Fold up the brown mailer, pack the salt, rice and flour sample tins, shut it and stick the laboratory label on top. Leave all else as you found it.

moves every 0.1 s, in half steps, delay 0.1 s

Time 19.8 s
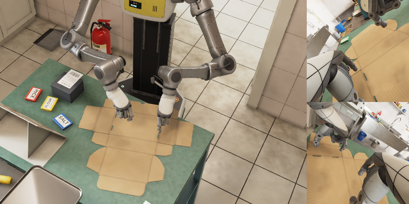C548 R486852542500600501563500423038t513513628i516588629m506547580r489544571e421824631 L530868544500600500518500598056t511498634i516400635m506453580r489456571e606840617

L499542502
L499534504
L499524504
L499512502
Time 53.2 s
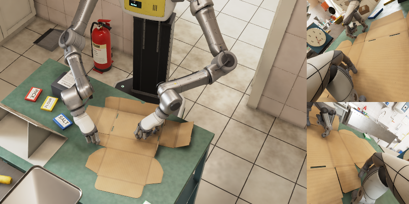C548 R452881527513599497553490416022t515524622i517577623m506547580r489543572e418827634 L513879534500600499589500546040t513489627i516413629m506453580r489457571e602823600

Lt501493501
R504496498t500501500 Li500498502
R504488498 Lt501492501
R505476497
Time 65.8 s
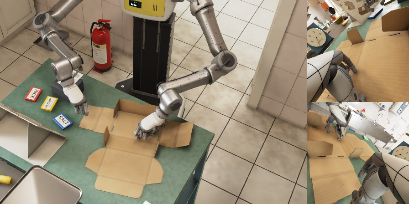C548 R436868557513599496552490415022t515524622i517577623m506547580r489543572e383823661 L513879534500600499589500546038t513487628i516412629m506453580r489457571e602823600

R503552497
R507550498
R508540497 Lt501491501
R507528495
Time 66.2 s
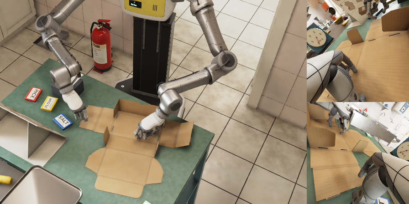C548 R436878557514599497553490416022t515524622i517577623m506547580r489543572e385826661 L513879534500600499589500546039t513487627i516412629m506453580r489457571e602823601

R508516497 Li499497502
R511508496
R514502496
R515500495
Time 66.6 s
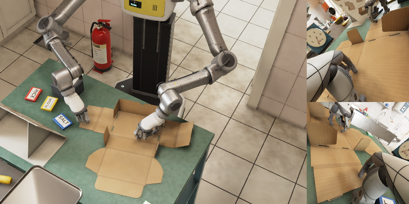C548 R438881557514599497553490416022t515524622i517577623m506547580r489543572e387828660 L513879534500600499589501546039t513488627i516413629m506453580r489457571e602823601

R511500496
R505498497 Li500496502
R504490498t500502500 Lt502490501i500495502
R504478498
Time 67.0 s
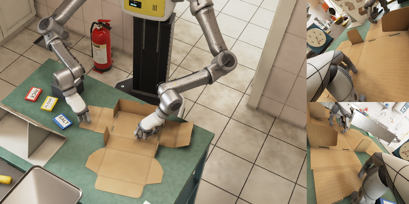C548 R439880556513599497553490416024t515522622i517577623m506547580r489543572e388828660 L513879534500600499589501546039t513488627i516413629m506453580r489457571e602823601

R510466498
R517458496t501503500
R524458494 Li499494502
R528464492t501505499
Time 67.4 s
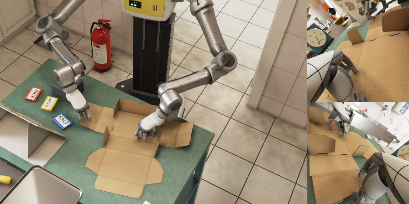C548 R441873556513599497553490416025t515521623i517577623m506547580r489543572e387826659 L513879534500600499589501546039t513488627i516413629m506453580r489457571e602823601

R533470492
R540470490t501506499
R543476490t501507499
R540484490t501507499 Li500493502
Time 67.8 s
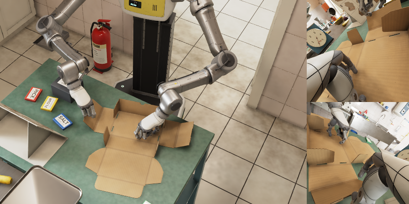C548 R447866554513599497553490416025t515521622i517577623m506547580r489543572e388824655 L513879534500600499589501546039t513488627i516413629m506453580r489457571e602823601

R538492490t501508499 Li500493501
R531498492t501507500
R505502497
R477502502 Li499494501
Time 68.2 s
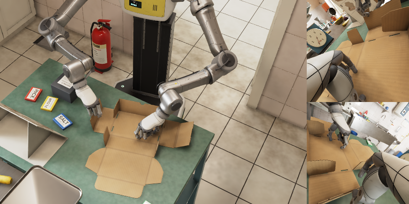C548 R453864553513599497553490416019t516527621i517577623m506547580r489543572e391824652 L513879534500600499589501546038t513487627i516411629m506453580r489457571e602823601

R455502506
R447500510t500500501
R447490510t500499501
R454480508
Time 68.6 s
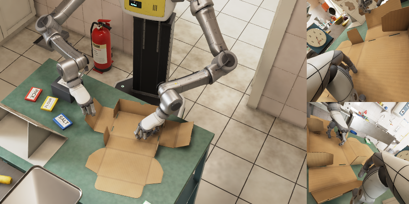C548 R444864555514599497553490416018t516528622i517577623m506547580r489543572e387823655 L513879534500600499589501546038t513487627i516412629m506453580r489457571e602823601

R471484504t500497500
hold
Rt500497499
R500502497t500498500
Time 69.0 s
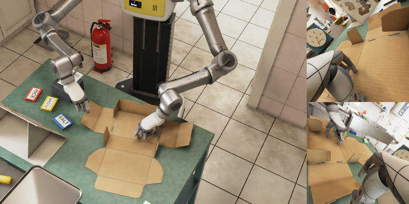C548 R439861556514599497553490416021t515525622i517577623m506547580r489543572e383820658 L513879534500600499589501546038t513487627i516412629m506453580r489457571e602823601

hold
R500502497e520530501 Li499494502
Re546566505
Re564584505
Re572580501
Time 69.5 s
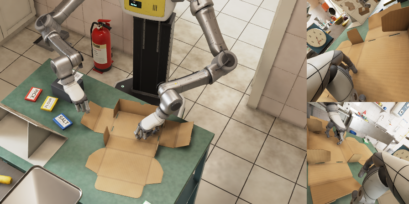C548 R439861556514599497553490416022t515524622i517577623m506547580r489543572e387826659 L513879534500600499589501546038t513487627i516412629m506453580r489457571e602823601

Re582574496
Re590568493
Re596560490
Re601550484
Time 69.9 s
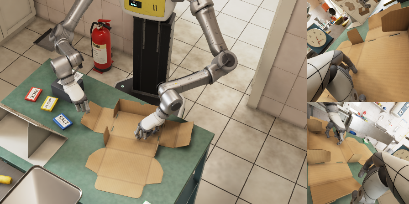C548 R439861556514599496553489416022t515524622i517577623m506547580r489543572e403842659 L513879534500600499589501546038t513487627i516412629m506453580r489457571e602823601

Re605540479
R505502494502494504500e583520474 L502534504t501493503i499490504
R517498480500482506500e536488465 L502524504t500497506i500489506
R529492467499470507500 L499514507t500498506i500485506
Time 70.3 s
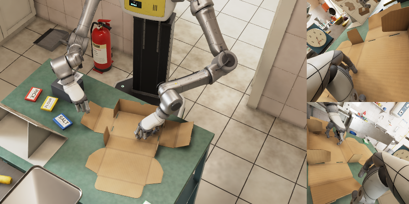C548 R440861556514599497554489416022t515524622i517577623m506547580r489543572e422850655 L513879534499600499589501546038t513487628i516412630m506453580r489457571e602823601

R532488459499466507500 L495504512503494497500t499500504
R534488460499464507500 L490500521503486497500t500503502
R535484462499464507500 L487498528501482498500t499505500i501491499
R536482467498464506500 L487496536500480500500t499506500i500503500
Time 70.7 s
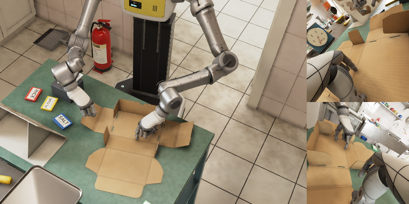C548 R446860548510600499572493431022t515524622i517577623m506547580r489543572e422841645 L512878535500600500587500550043t513485634i516398636m506453580r489457571e603824601

R539482467498462506500 L487494536500478500500t499506499i500506500
R539484467498462506500e507426440 L487494534500478500500t499505500
R537486463498464506500e508418438 L487498531500478500500t499504501
R533490462498466506500 L487500531500478500500i500501500
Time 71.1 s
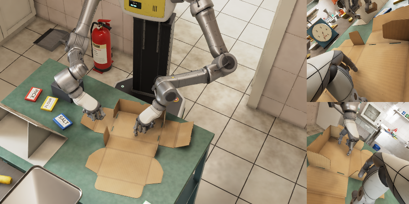C548 R454857541505600501588496453022t515524622i517577623m506547580r489543572e424829633 L510877542500600500579500562048t512492633i516402636m506453580r489457571e604829605

R538494459498466506500 L485506530500480500500t500501500
R542502460498470506500 L489510525500484500500
R541514461497482503500 L494516516
R533522470 L498520509500496500500
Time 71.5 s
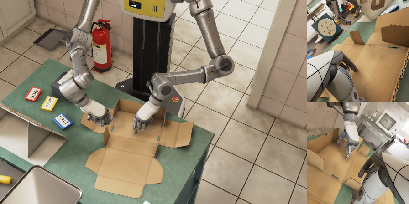C548 R461856532501600501597500475022t515524622i517577623m506547580r489543572e432811621 L507878547500600500569500572050t511494634i516403636m506453580r489457571e602835609

R521520481 L498524506
R516514490497500500500e551426475 L498528506i500501500
R510510498e523442485 L499530507t500499501
R497504500499502502500 Li501501500
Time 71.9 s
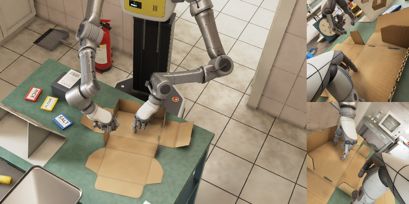C548 R468860527501600500598499479022t515524622i517577623m506547580r489543572e445795614 L507878547499600499568501573051t511496633i516403635m506453580r489457571e601836610

hold
hold
hold
hold
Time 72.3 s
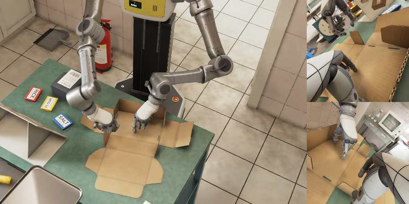C548 R467861526500600500598500478022t515524622i517577623m506547580r489543572e446791613 L507878547500600500568500573051t511496634i516403635m506453580r489457571e601836609

Lt500497500
L502532507
Li502502501
Lt500497501
L500534506
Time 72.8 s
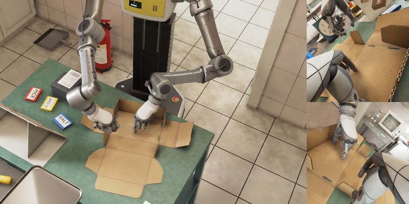C548 R467861526500600500598500478022t515524622i517577623m506547580r489543572e446792613 L507878547500600499568501573051t511496633i516403635m506453580r489457571e601836609

Lt500496501
hold
L501534508
Lt501495501i502501500
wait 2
Lt501495501
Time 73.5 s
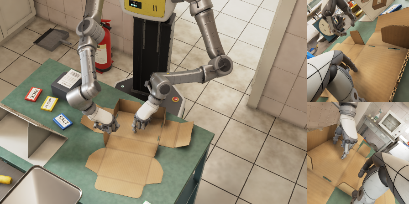C548 R467861526500600500598500478022t515524622i517577623m506547580r489543572e446792613 L507878547500600500568500574051t511496634i516403635m506453580r489457571e600836609

hold
Rt500501500 Lt501494500
R497502503499500502500t501504500i501496500e506498500 Li502502501
R497506503497500500500t501505500e512496495
R497514500494500500500t501505500i500496500e475526505
R497524500492500501500t501505500i500496500 Lt501493501
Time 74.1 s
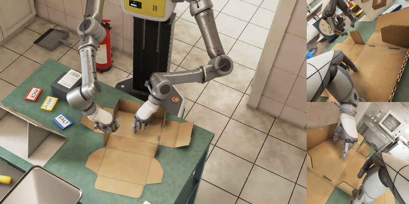C548 R467862526500600498598500478016t516528622i518574623m506547580r489543572e447791613 L507878547500600499568501574051t511495634i516403635m506453580r489457571e601836609

R496530505490500502500t501505500i500496500
R498530506490500502500t501505500i501496500
R499524504t501505500i501496500
R500516503t501505500i500496500
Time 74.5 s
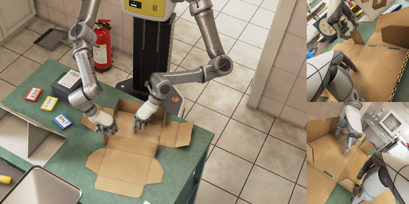C548 R467867526498600492598501478008t517533622i518570623m506547580r489543572e436802616 L507878547500600499568501574051t511496634i516403635m506453580r489457571e601836609

R499508502t501505500i500496500
Rt501505500i500496500 Lt501492501
Rt501505500i501495500
Rt501505500i501495500
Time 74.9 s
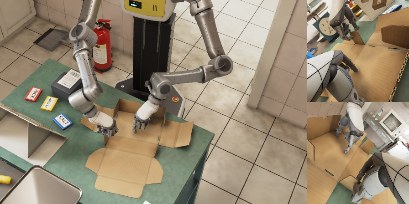C548 R467869526498600492598500478000t518539622i519565624m507547580r489543572e436803617 L507878547500600500568500574051t511495634i516403635m506453580r489457571e601836609

Rt501505500i500495500 Lt501492500
Rt501505500i500495500
Ri500495500 Li502503501
R499500502t501505498i501495497r500500499
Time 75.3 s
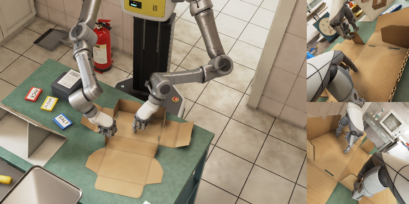C548 R467869526498600492598500478000t519544623i519561624m507547580r489543572e436803617 L507878547500600499568501574051t511495634i516403635m506453580r489457571e601836609

Rt501513493i502487492m500500497r500500497 Li503503501
Rt502521489i504481487 Lt502491501
R500496506t502521489i504481488m500500496r500500497 Li503503501
R502492513497500500500t502521489i504481488m500500497r500500497
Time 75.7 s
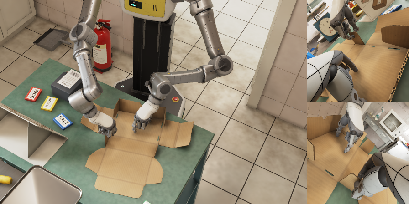C548 R467869526498600492598500478000t519546622i519559623m507547577r489543569e436803617 L507878547499600499567501574051t511495634i516403636m506453580r489457571e601836609

R508488525t502521489m500500497r500500497
R511486536494498500500t502521489m500500497r500500497e442548534 Lt501491501i502501501
R515490544494498500500t502521489i504480488m500500497r500501497 Lt501492500i501503500m500500499r500500499
R518494550494500500500t502521489m500500497r500501497 Lt500489500i500507500m500500497r500500497
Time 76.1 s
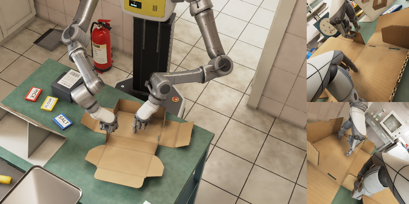C548 R469867530497599488598501478000t519546622i520559623m507547573r489543565e426809622 L507878547499600499567501574051t511496634i516404636m506453580r489457571e601836610

R521502552496500499500t502521489m500500497r500501497 Lt501484500i501512500
R521510552496498499500t502522488m500500497r500501497 Lt501486500i501511500m500500497r500500497
R519518548494498500500t502522488m500501497 Lt501489501i501507501m500500497r500500497
R519524543494498500500t502522488r500501498 Lt501492501i501505501m500500497r500500497
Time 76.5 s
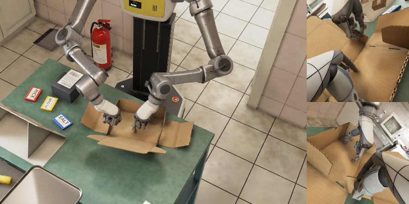C548 R472867540496599484598501478000t519545622i519559624m507547570r489545561e416818630 L507878547499600499568501573052t511497633i516405635m506453577r489457568e601836609

R517526536t502522489m500501499r500502499 Lt500493501i500503501m500500497r500500497
R513528527498498499500t502522489m500501499 Li500503500m500500497r500499498
R509524521498498499500t502522489 Lt501492501i501504500m500500499
R507522516498498499500t502522489 Lt501489500i501507500m500500499r500499499
